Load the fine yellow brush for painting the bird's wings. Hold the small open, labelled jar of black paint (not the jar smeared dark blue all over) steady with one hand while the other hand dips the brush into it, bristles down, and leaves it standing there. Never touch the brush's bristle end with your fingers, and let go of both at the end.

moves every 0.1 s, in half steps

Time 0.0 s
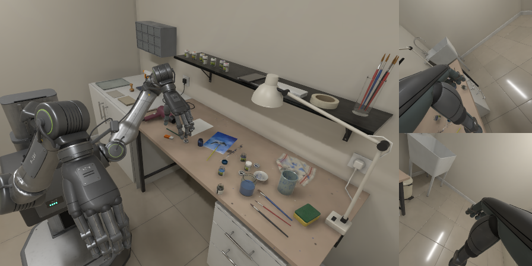C532 R454613331500600500564500424114t518487647i525624648m505625649r485625645l467623622e382622360 L479630465500600500435500576114t518513647i525376648m505376649r485375645l467377622e443614559

R496498501 L497498500
Lm500502500
Li498500500m500523498r500512501l500503502
Li495500500m500552482r500549492l502526508
Li494500499m502563454r502569465l507563495
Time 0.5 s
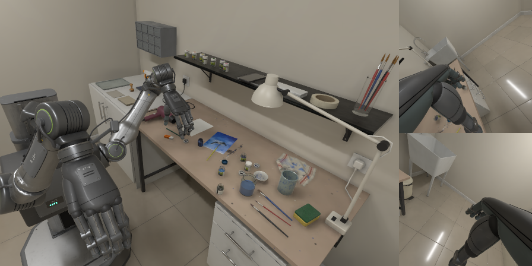C532 R454613331500600500564500424114t518487647i525624648m505625649r485625645l467623622e382622360 L479630465500600500436500576111t518513647i524376648m505392648r485384646l467380624e443614559

Lm503544450r503557437l509571461
Lm502518466r503525446l506544446
Ll501511459
Li499500500m500501493l500499485
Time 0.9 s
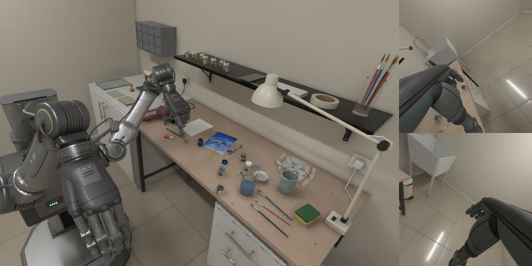C532 R454613331500600500564500424114t518487647i525624648m505625649r485625645l467623622e382622360 L479630465500600500435500576083t518513647i519376647m507448594r488452581l475455578e442614559

Lm500500494r500500498l500498494
Lt500497501i500510502l501499496
L496496501t500493501i500513502
Lt500491501i500514501
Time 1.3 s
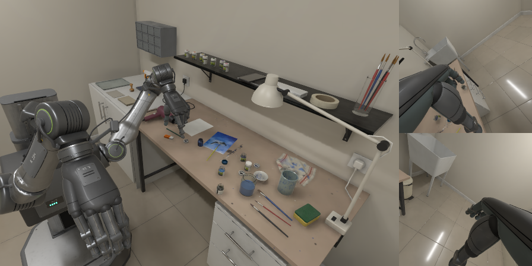C532 R454612331500600500564500424114t518487647i525624648m505625649r485625645l467623622e382622360 L479630465500600500436500576075t518509648i518385649m507448588r488452579l475454571e442614559

Lt500490500i500511500
Lt500490500i500511500
Lt500490500i500510494
Lt500490500i500510488
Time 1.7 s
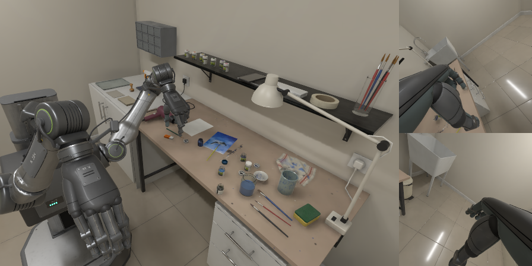C532 R454612331500600500564500424114t518487647i525624648m505625649r485625645l467623622e382622360 L479630465500600500436500576057t518498648i518398649m507448588r488452579l475454571e442614559

Lt500490496i501509484
Lt499489489i501509487
Lt500490484i501509493
L497496500t501492484i501509497
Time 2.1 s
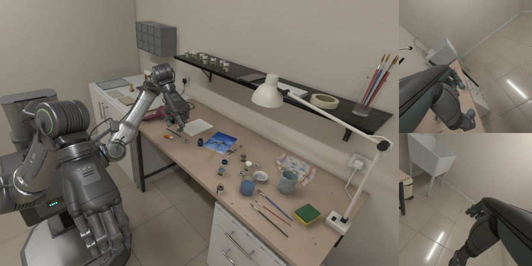C532 R454612331500600500564500424114t518487647i525624648m505625649r485625645l467623622e382622360 L479630465500600500435500576033t518481638i519414630m507448588r488452579l475454571e442614559

L496496501t501492490i501509499
Lt502491496
L496496501t501491499i500505500
Lt501493500i500504500
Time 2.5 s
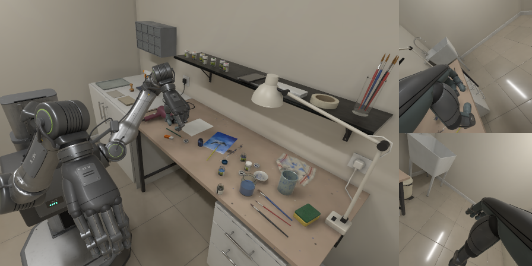C532 R454612331500600500564500424114t518487647i525624648m505625649r485625645l467623622e382622360 L479629465500600500435500576019t520472628i521422630m507448588r488452579l475454571e442614559

Lt500493500
Lt500501499i501503499
Lt501496497i502509496m500500498r500500498l500500498
Ri499500500m500492500r500498500 Lt501489495i502514493m500500496r500500496l501500497
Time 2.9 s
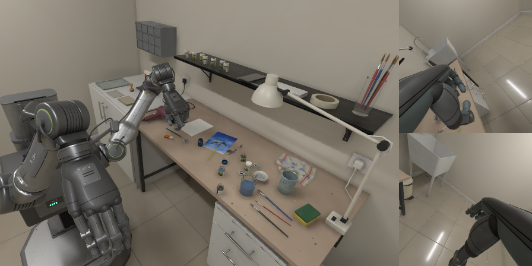C532 R454613331500600500564500424114t518487647i525624648m505625649r485625645l467623622e382622360 L479629465500600500436500576010t520466627i522428628m507449587r488452578l475454571e442614559

Ri496500500m500469494r500477500l501491504 Lt501485494i502514493
Ri494500500m501441471r501439483l504458506 Lt501487495m500500496r500500496l501499497
Ri495500499m502441446r503429448l508429483 Lt501491498i500503500m500500496r500500497l501499497
Rm502465454r502455439l507439453 Lt501493499m500500496r500500497l501499497
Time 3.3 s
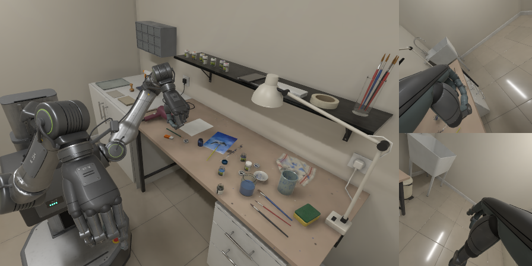C532 R454613331500600500564500424094t518487647i520624648m505573630r486576636l469592630e382622360 L479629465500600500435500576000t521453622i523439623m507449583r488452574l475453567e442614559

Rr501486457l503471447 Lt501493498i500502499m500500496r500499497l500500497
Rr501499484l501497468 Lm500500496r500499497l500500497
Rm501499494r501500495l500501488 Li501503498m500500497r500499497
Rl501501497 Lt499507504i498493505m500500507r500500505l500501505
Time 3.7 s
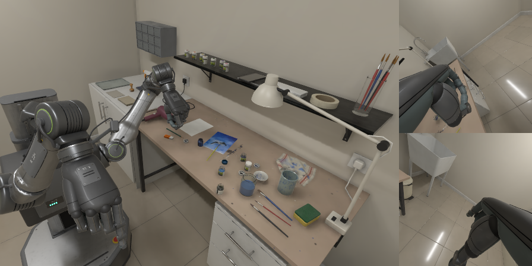C532 R454612331500600500564500423080t518487647i519619649m507552594r488547580l474547574e382622360 L479629465500600500435500576000t521451624i523437625m508448577r488452570l475452563e442614559

R497496500m500500496l501500498 L497496500t499511504i498489505
R497490500e501492502 L497490500t500512504i498488504e504492499
R496482501e501484502 L497482500m500500503r500500502l500500502e504484499
R496472501e502476499 L496472501m500500503r500500502l500500502e504476499
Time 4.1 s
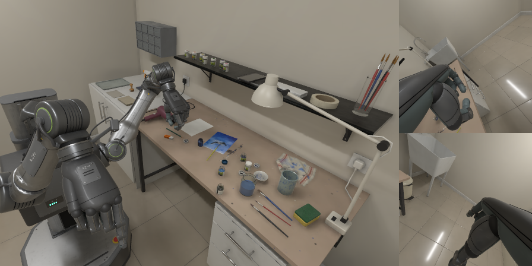C532 R455612331500600500564500424080t518487647i519619649m507552588r488548579l475547571e382620361 L479629465500600500435500576007t521462628i521426630m508449585r489452575l474454568e442612559

R496466501e501468502 L496464501r500500503e504468499
R496458501e501458502 L496456501t500499500i500501500m500499502l501500502e504460499
R496448501e500448503 L497448500t500499500e503452498
R496440501e498438507 L497440500e500442497
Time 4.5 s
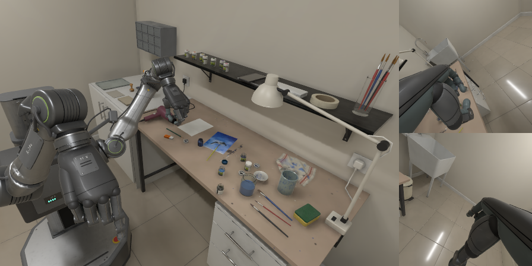C532 R454606331500600500564500424080t518487647i519619649m507552588r488548579l475547571e382614361 L478623465500600500436500576009t521463628i521425630m508448588r489452578l475454571e441606559

R497432500e496428511 L497432500e493436495
R496430501e494422515 L497428500e491432495
R496434501e498430510 L497434500e496436495
R496438501e499436506 L497438500e500440497
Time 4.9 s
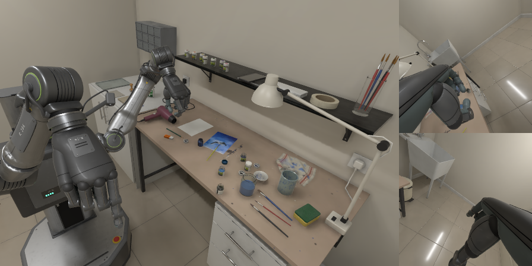C532 R454596331500600500564500424080t518487647i519619649m507552588r488548579l475547571e381602362 L479612465500600500435500576008t521463628i521425630m508448588r489452578l475454571e440595558

R497442500e501444502 L497442500e504444499
R497442500e501444502 L497442500e504446499
R496442501e501444502 L496440501e504446499
R496442501e500442503 L496440501e503444498
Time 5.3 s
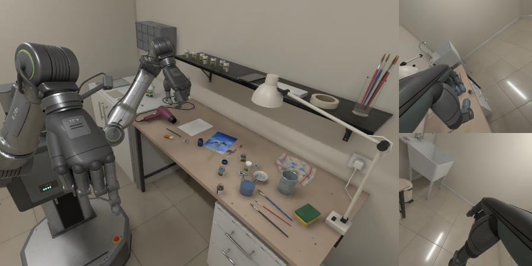C532 R454586331500600500564500424080t518487647i519619649m507552588r488548579l475547571e381593362 L479603465500600500435500576008t521463628i521425630m508448588r489452578l475454571e440586558

R496444501e501446502 L496442501e504446499
R497442500e500442503 L497442500e503444498
R497440500e501440504 L497440500e503442498
R496442501e501442502 L497440500e504444499
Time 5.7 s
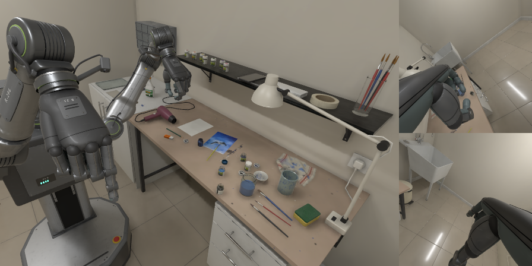C532 R454577331500600500564500424080t518487647i519619649m507552588r488548579l475547571e381584362 L479594465500600500436500576008t521463628i521425630m508448588r489452578l475454571e440577558

R496440501e500440503 L496438501e503442498
R496442501e501444502 L496442501e504446499
R496444501e501444502 L496442501e506446501
R496442501e500442503 L497442500e503444498
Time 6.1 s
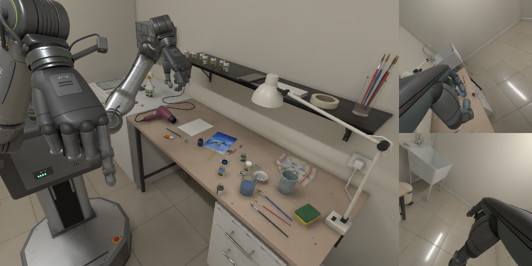C532 R454566331500600500564500424080t518487647i519619649m507552588r488548579l475547571e381575362 L479583465500600500435500576008t521463628i521425630m508448588r489452578l475454571e440567558

R496442501e500442503 L497442500e503444498
R494442499e501444502 L497442500e504444499
R494440499e500442503 L496440501e504444499
R494440499e499438506 L496438501e502442499
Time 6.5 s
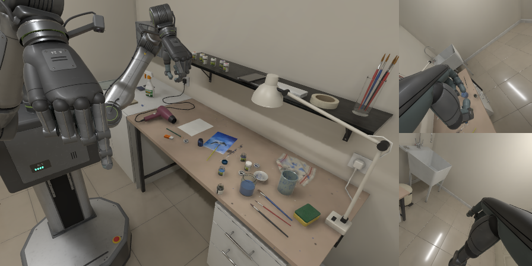C532 R454557331500600500564500424080t518487647i519619649m507552588r488548579l475547571e381565362 L479574465500600500435500576008t521463628i521425630m508448588r489452578l475454571e440558558

R496442501e499440506 L496440501e502444499
R496444501e501444504 L496442501e503446498
R496446501e503448500 L497446500e507448499
R496444501e501446502 L497444500e506446498
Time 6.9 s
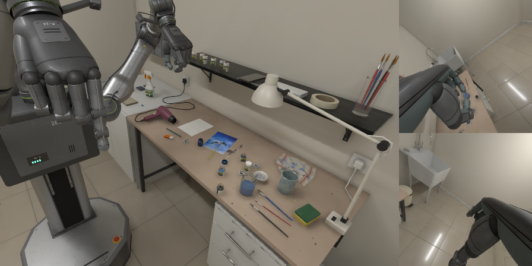C532 R454548331500600500564500424080t518487647i519619649m507552588r488548579l475547571e381556362 L479565465500600500435500576008t521463628i521425630m508448588r489452578l475454571e440549558

R496442501e500442503 L497442500e504444499
R496442501e501440504 L496440501e503444498
R494442502e500442503 L496440501e503444498
R494444502e501444502 L496442501e504446499
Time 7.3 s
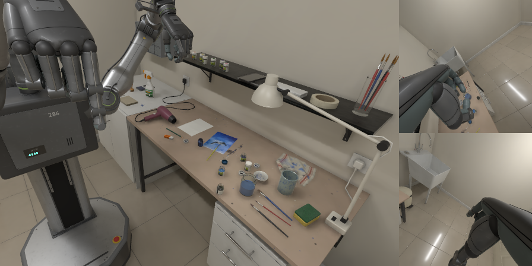C532 R455540331500600500564500424080t518487647i519619649m507552588r488548579l475547571e381547362 L479557465500600500435500576008t521463628i521425630m508448588r489452578l475454571e440540558

R496442501e501442504 L496442501e503444498
R496442501e501440504 L497442500e503444498
R494442499e501440504 L497442500e503444498
R494444499e501444502 L496442501e504446499
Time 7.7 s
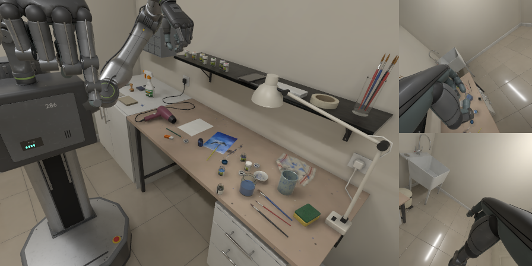C532 R455531331500600500564500424080t518487647i519619649m507552588r488548579l475547571e381538362 L479548465500600500435500576008t521463628i521425630m508448588r489452578l475454571e440531558

R494442499e500442503 L496440501e504444499
R496442501e501444502 L496442501e506444498
R496444501e503444500 L496442501e507446499
R496448501e505452496 L496446501e511450501
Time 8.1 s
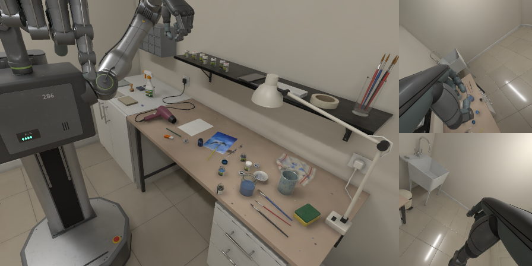C532 R455522331500600500564500424080t518487647i519619649m507552588r488548579l475547571e381529362 L479538465500600500435500576008t521463628i521425630m508448588r489452578l475454571e440522558

R496454501e508460491 L496452501e517456502
R496460501e506466495 L497460500e516462500
R494470502e503472498 L497470500e510472500
R494478502e501478502 L497478500e506480498
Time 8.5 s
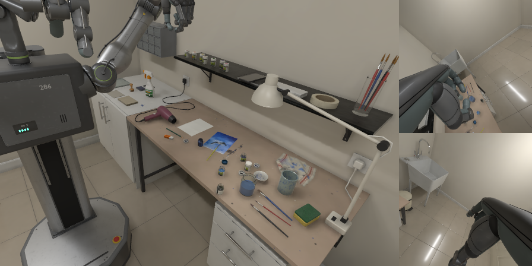C532 R455514331500600500564500424080t518487647i519619649m507552588r488548579l475547571e382524360 L479531465500600500435500576008t521463628i521425630m508448588r489452578l475454571e442515559

hold
hold
R494496499
hold
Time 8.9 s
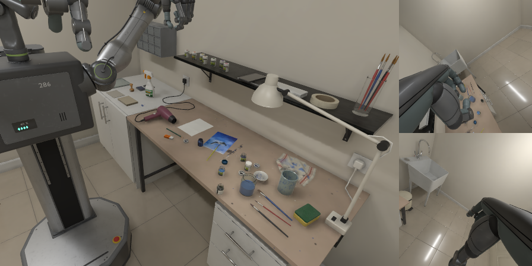C532 R455513331500600500564500424080t518487647i519619649m507552588r488548579l475547571e382522360 L479530465500600500436500576008t521463628i521425630m508448588r489452578l475454571e442514559

L496496501
hold
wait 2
L499500498
L503504498
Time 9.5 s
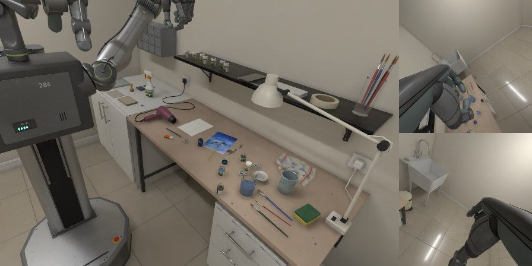C532 R455513331500600500564500424080t518487647i519619649m507552588r488548579l475547571e382522360 L479529465500600500435500576008t521463628i521425630m508448588r489452578l475454571e442514559

L511512494503498500500
L518520493503496500500
L527530492506496501500
L534538488506494501500
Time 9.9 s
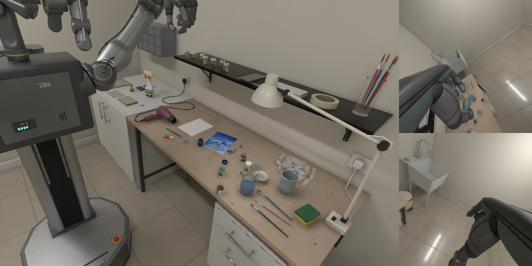C532 R455513331500600500564500424080t518487647i519619649m507552588r488548579l475547571e382522360 L482533464499600502434498575008t521463628i521425630m508448588r489452578l475454571e444514558

L540548486506494501500
L546558484506494501500
L550566483506492501500
L556576483507492499500
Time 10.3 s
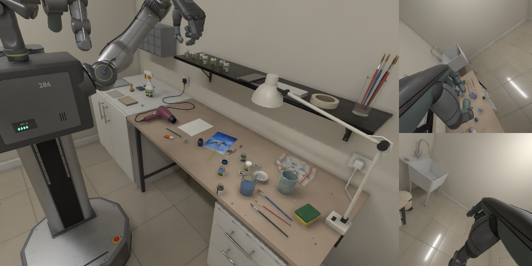C532 R455513331500600500564500424080t518487647i519619649m507552588r488548579l475547571e382522360 L489542462498600505432495573008t521463628i521425630m508448588r489452578l475454571e451517555

L559586484508492501500
L559594484508492501500
L559604484508492501500
L557612488507492499500
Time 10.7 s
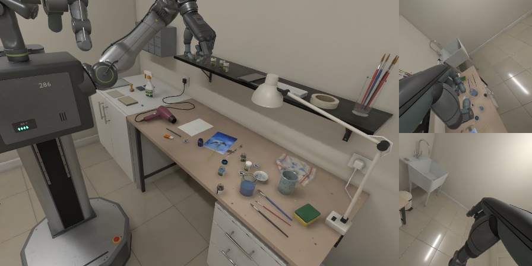C532 R455513331500600500564500424080t518487647i519619649m507552588r488548579l475547571e382522360 L498555459497600509429491570008t521463628i521425630m508448588r489452578l475454571e460521552

L557622491507492499500
L553630493507492499500
L550636496507492499500
L543640499507494499500
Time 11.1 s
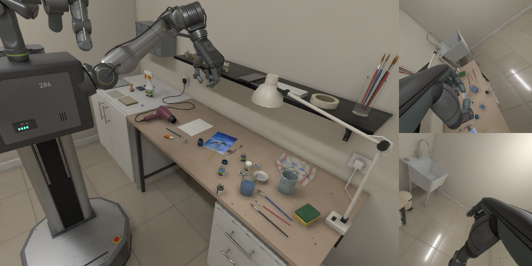C532 R455513331500600500564500424080t518487647i519619649m507552588r488548579l475547571e382522360 L509578458495599514426487566008t521463628i521425630m508448588r489452578l475454571e470531550

L535644502504494499500
R493498501 L526648507504494499500e547582501
L519652511e542586505
L511652517503496500500e533582509
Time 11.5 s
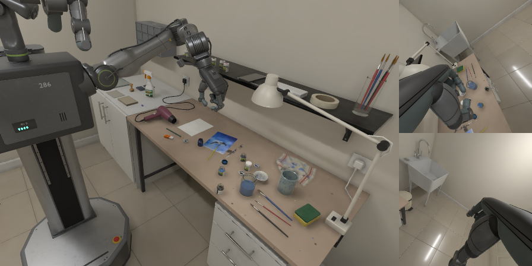C532 R455513331500600500564500424080t518487647i519619649m507552588r488548579l475547571e382522360 L515602458494598517424485563008t521463628i521425630m508448588r489452578l475454571e478543550

L503652520500496500500e527590514
L497648525500494500500e523598522
L494646531499494498500e517604527
L489642534498494497500
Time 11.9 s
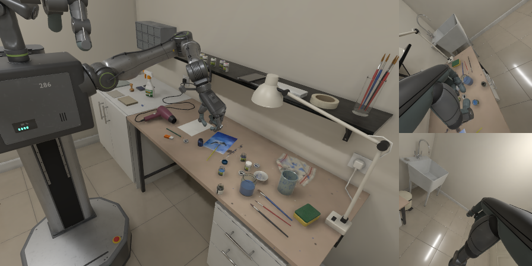C532 R455513331500600500564500424080t518487647i519619649m507552588r488548579l475547571e382522360 L516624460493598517422484561008t521463628i521425630m508448588r489452578l475454571e481557552

L484636538496492495500
L479630537493492495500
L473622540493492495500
L468612541493492495500
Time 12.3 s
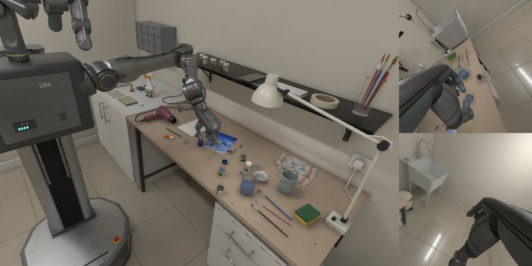C532 R455512331500600500564500424080t518487647i519619649m507552588r488548579l475547571e382522360 L514649467494599514419487558008t521463628i521425630m508448588r489452578l475454571e480573558

L464602542493492495500
L461594541493492495500
L458584541492490496500
L457576539492490496500
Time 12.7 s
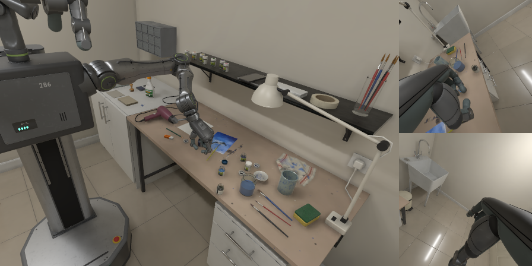C532 R455513331500600500564500424080t518487647i519619649m507552588r488548579l475547571e382522360 L509664472496599510417491555008t521463628i521425630m508448588r489452578l475454571e475587565

L458566537492492496500
L458558534492492496500
L459550532495492497500
L463542530495492497500
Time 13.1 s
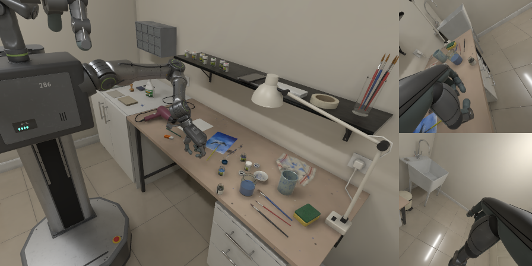C532 R455512331500600500564500424080t518487647i519619649m507552588r488548579l475547571e382522360 L503675478497600505414495551008t521463628i521425630m508448588r489452578l475454571e467597572

L466536527495494497500
L468528523495494497500
L472522520
L477518516496496498500
